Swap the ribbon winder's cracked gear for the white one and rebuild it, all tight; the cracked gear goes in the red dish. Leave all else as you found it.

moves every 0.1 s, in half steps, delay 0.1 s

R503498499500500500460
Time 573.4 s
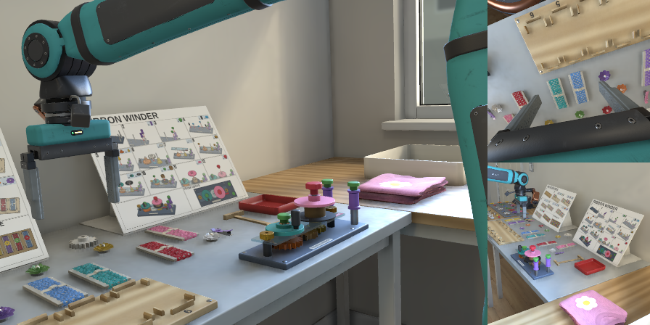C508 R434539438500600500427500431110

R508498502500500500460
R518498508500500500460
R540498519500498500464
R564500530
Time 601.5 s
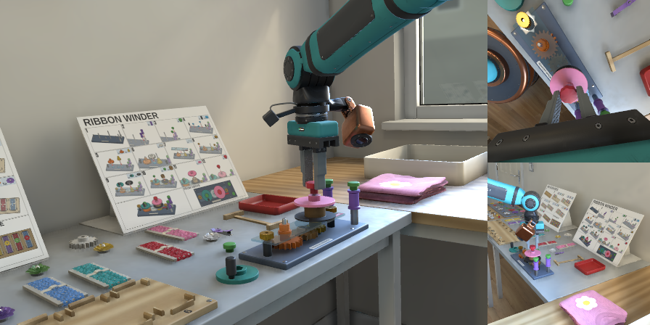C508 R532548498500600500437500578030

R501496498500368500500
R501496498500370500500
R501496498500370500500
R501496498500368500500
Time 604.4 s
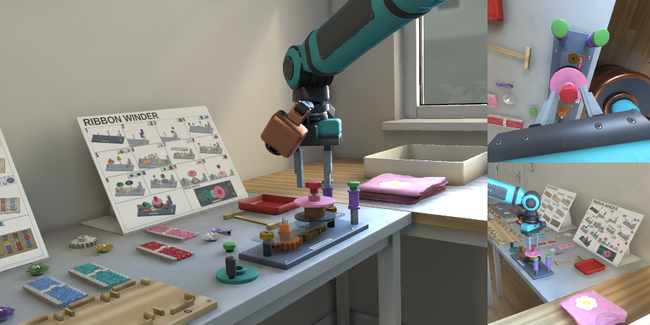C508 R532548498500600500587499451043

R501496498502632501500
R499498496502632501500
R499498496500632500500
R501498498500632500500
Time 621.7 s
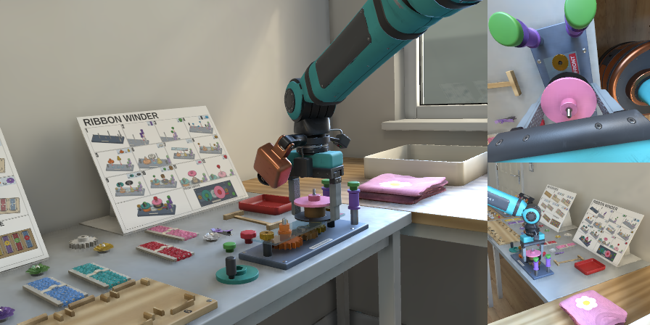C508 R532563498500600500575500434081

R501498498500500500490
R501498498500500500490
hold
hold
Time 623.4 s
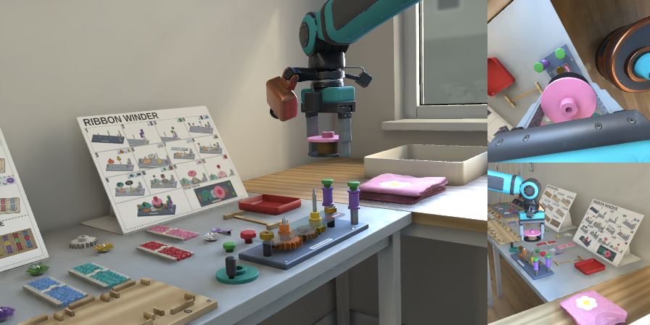C508 R545532504499600500537500407081

R582518559501606498500
R567534573501606498500
R555546584501606498500
R544562595501604498500
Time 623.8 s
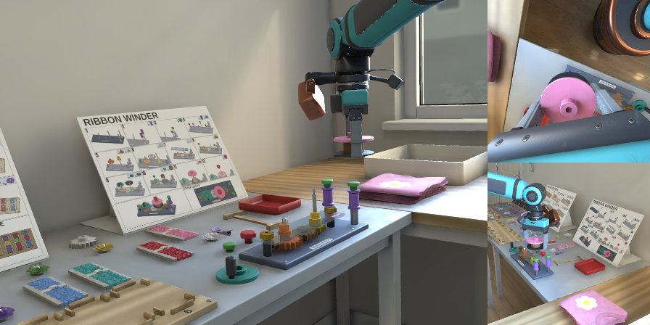C508 R556536514500600500481500402081

R532574598501602498500
R523588587503586499500
R515596567502566501500
R508600540502540501500
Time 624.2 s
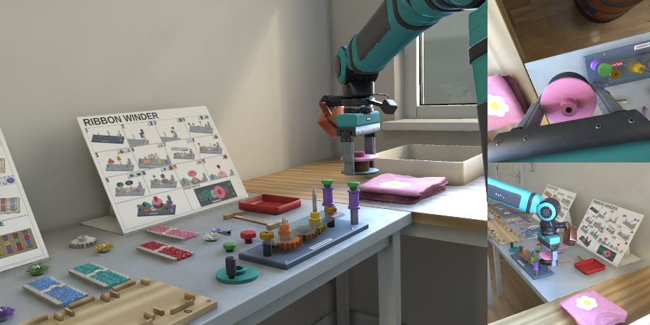C508 R563552532500600499426499432081

R504602520502522501500
R500594506
R500582500
R499558497
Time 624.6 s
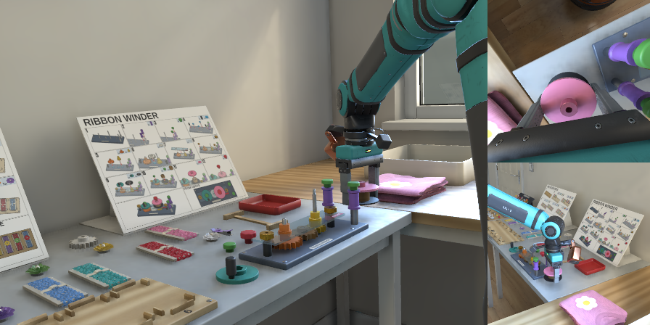C508 R563567535500600500420499440081

R501538498
hold
R501506498500500500510
hold
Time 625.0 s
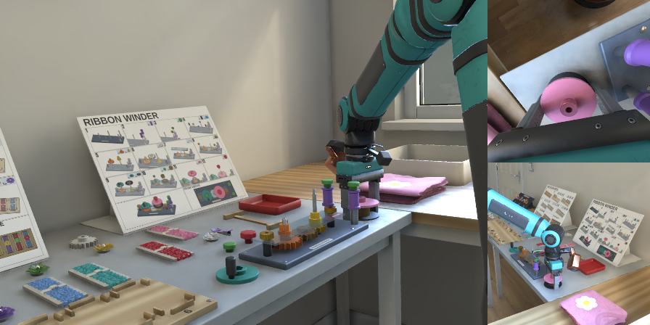C508 R563574535500600500420500440083

R499498497500500500516
hold
hold
hold
R501484498
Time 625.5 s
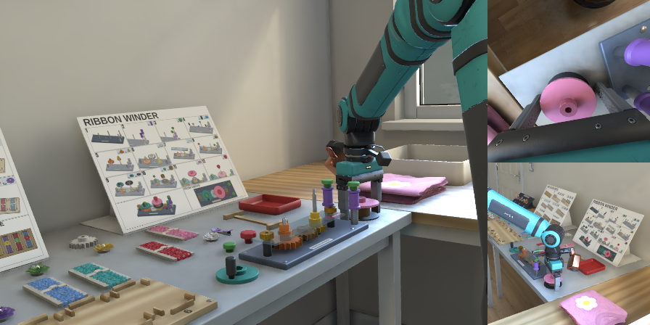C508 R563575535500600500420500440099

R501468498
R501438496
R499410496
R499386496
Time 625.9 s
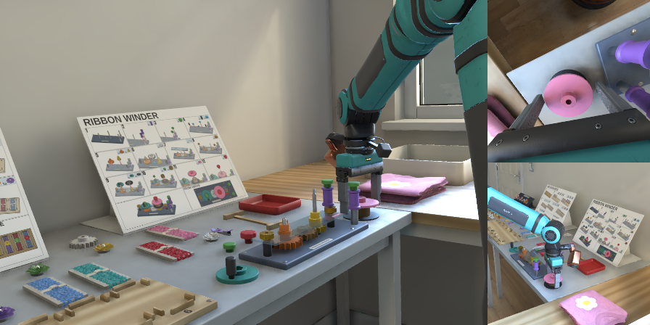C508 R563566535500600500420500440099

R495374494501502498500
R486386483501512498500
R470404463500526500500
R447442435500548500500
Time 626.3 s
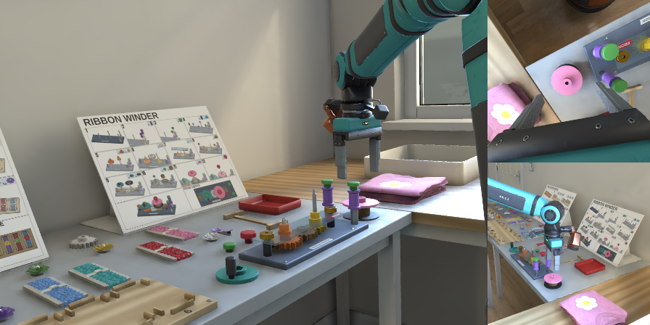C508 R561546532500600500416500445099

R425474412500566500460
R408500392500580500460
R400512383500588500460
R398516378500592500462
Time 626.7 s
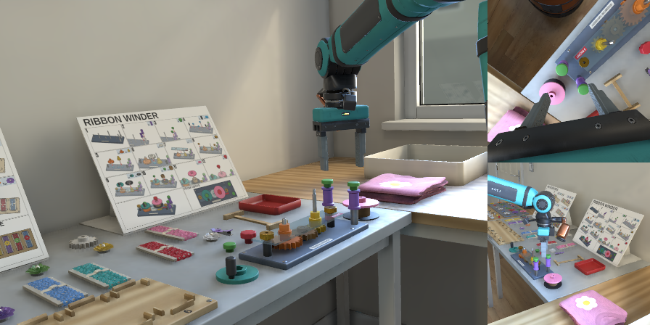C508 R548543518500600500402500480062

R396518377499594502500
R396518377499592502500
R396520377499592502500
R396520377500592500500
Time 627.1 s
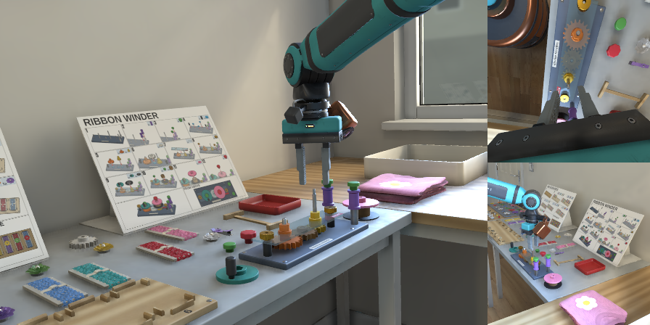C508 R527547494500600500410500543035

R397520380499592502500
R405530389499586502500
R417542403499574502500
R442556431497552501500
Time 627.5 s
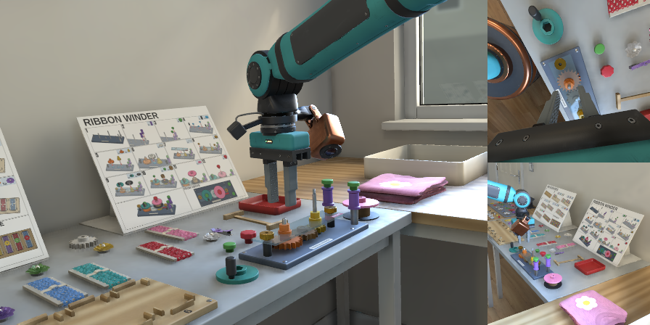C508 R512552476500600501440500580035

R466560460497530501500
R486550483
R495534494499504502500
R501516498
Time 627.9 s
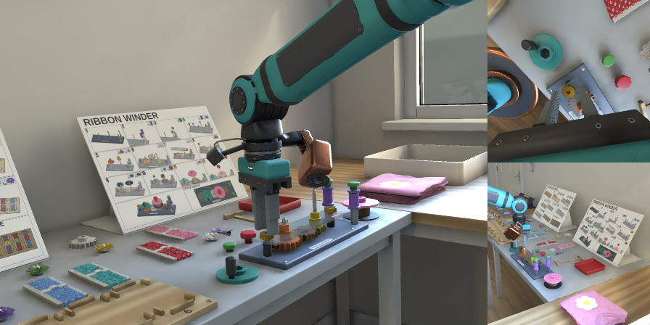C508 R506562469500600500456500590035

R501506498500500500465
hold
hold
hold
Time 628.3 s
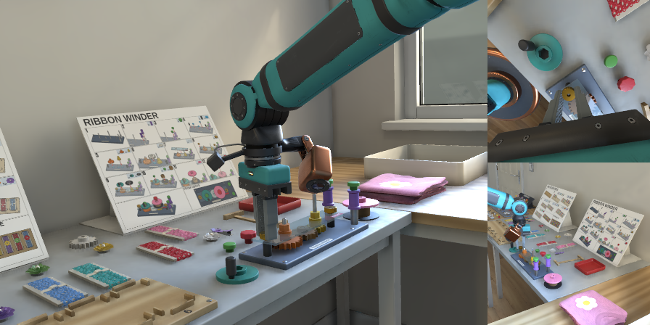C508 R506563469500600500456500590023

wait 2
R501498498500454500500
R501498498500408500500
R501498498500372500500
R501498498500366500500
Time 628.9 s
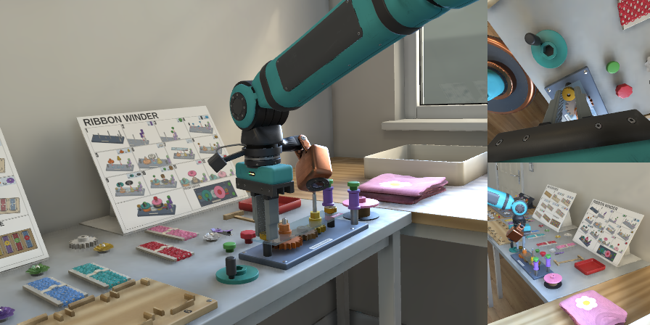C508 R506563469500600500429500571022

R501498498500366500500
R501498498500366500500
R501498498500366500500
R501498498500366500500
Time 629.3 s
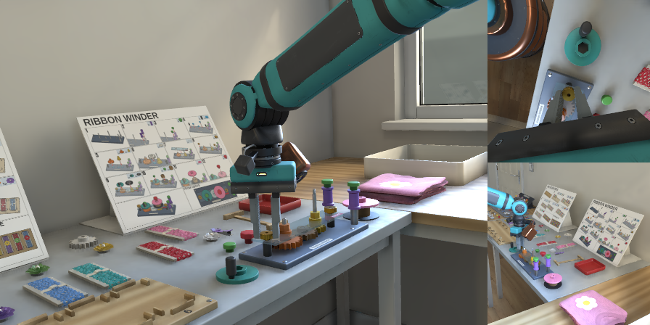C508 R506563469500600500400500495022

R501498498500366500500
R501498498500364500500
R501498498500364500500
R501498498500366500500
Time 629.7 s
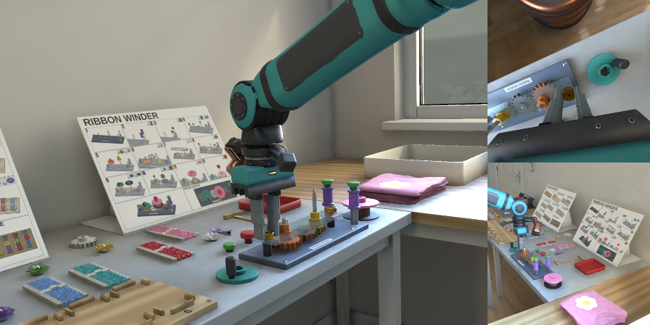C508 R506563469500600500429500430022

R501498498500366500500
R501498498500366500500
R501498498500366500500
R501498498500366500500
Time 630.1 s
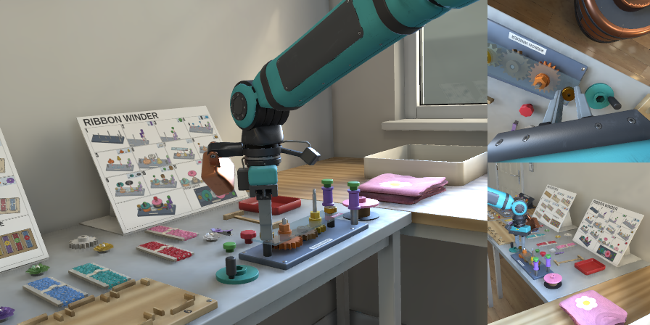C508 R506563469500600500514500401022

R501498498500366500500
R501498498500364500500
R501498498500364500500
R501498498500366500500
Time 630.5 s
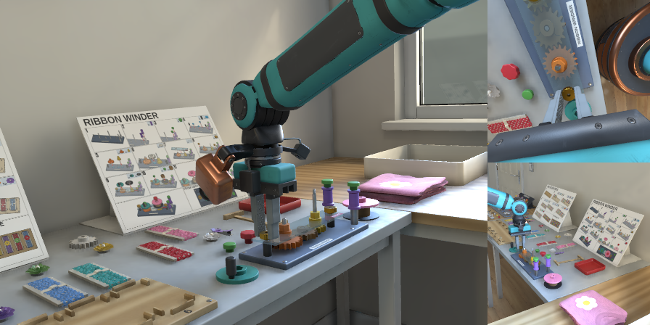C508 R506563469500600500583500444022

R501498498500372500500
R501498498500400500500
R501498498500436500500
R501498498500470500500
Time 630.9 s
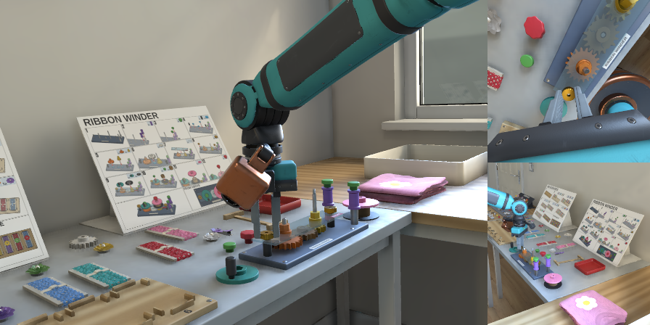C508 R506563469500600500599500513022

R501498498500488500513
hold
hold
hold
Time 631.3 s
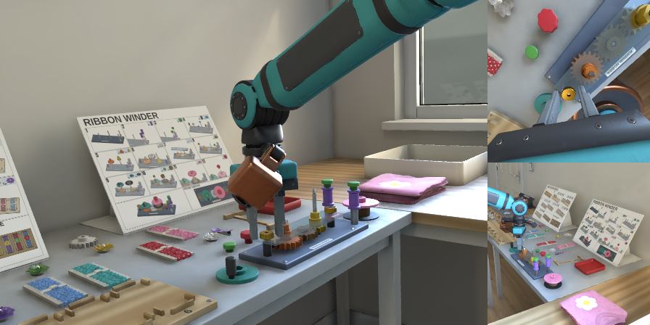C508 R506563469500600500598500521035

R501498498500508500500
R501498498500546500500
R501498498500588500500
R501498498500620500500
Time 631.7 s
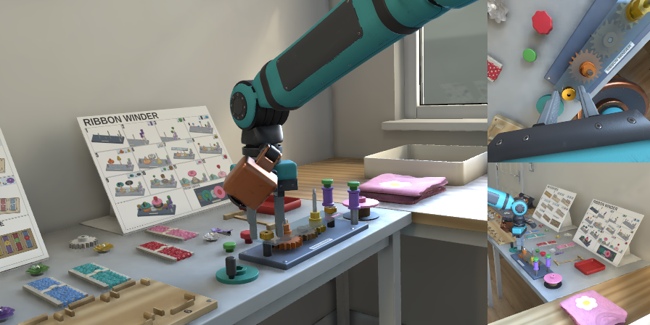C508 R506563469500600500600500498035

R501498498500630500500
R501498498500632500500
R502498501500632500500
R502498501502632501500
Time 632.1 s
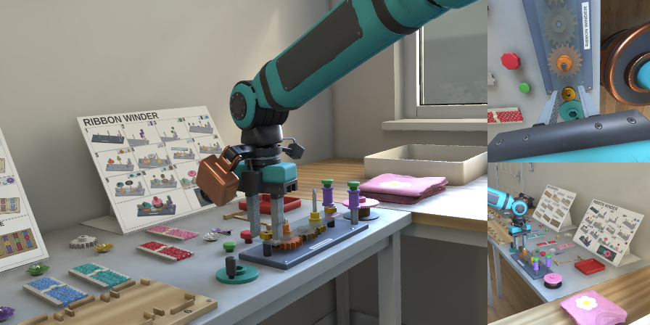C508 R506563469500600499567500426035

R501498498502630501500
R501498498502630501500
R501496498500630500500
R501496498500632500500
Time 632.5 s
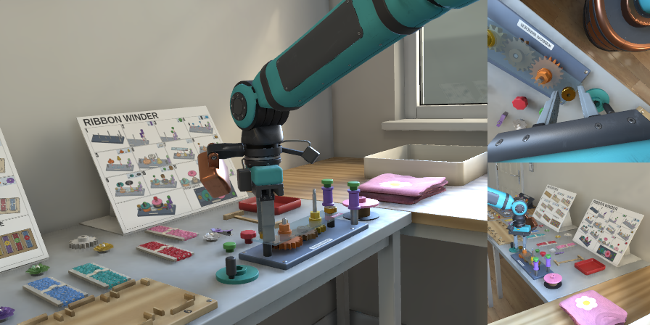C508 R506563469500600500503500400035

R501498498500632500500
R501498498500632500500
R501498498500632500500
R501498498500632500500
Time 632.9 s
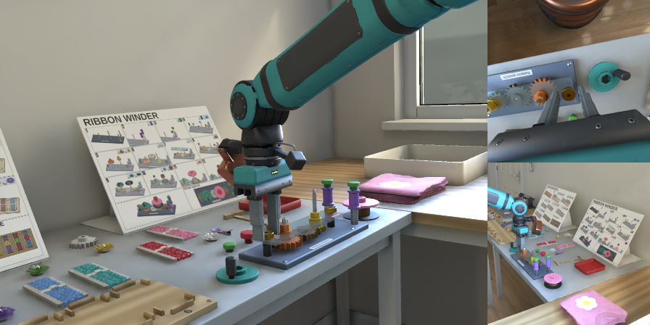C508 R506563469500600500422499437035

R501498498501632498500
R501498498501630498500
R501498498501630498500
R501498498500630500500
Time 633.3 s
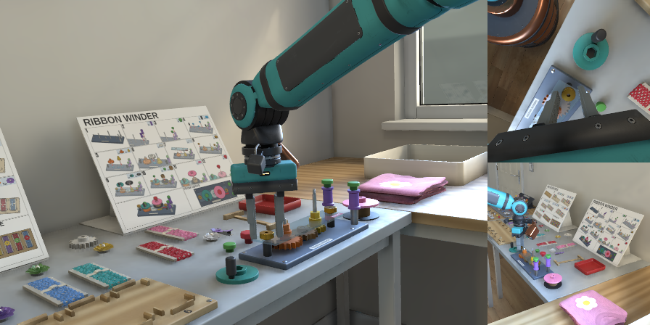C508 R506563469500600500401500513035

R501498498500632500500
R502498501500632500500
R502498501500632500500
R501498498500632500500
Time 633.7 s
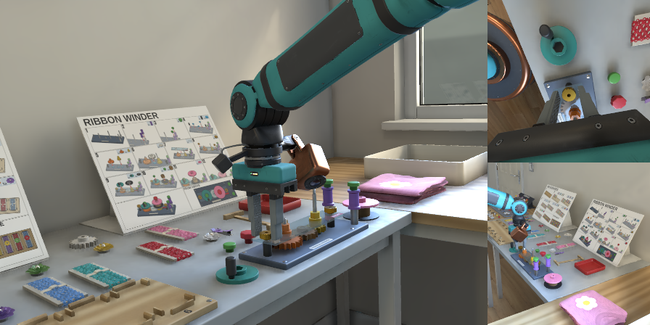C508 R506563469500600500442500581035

R501498498500632500500
R501498498500630500500
R501498498500630500500
R501498498500614500500
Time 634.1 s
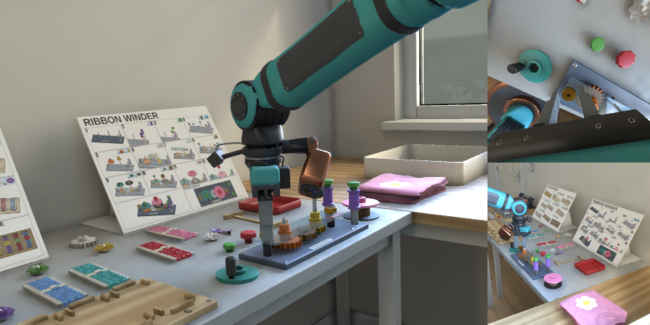C508 R506563469500600500519500598035

R501496498500586500500
R501496498498552499500
R501498498498524499465
hold
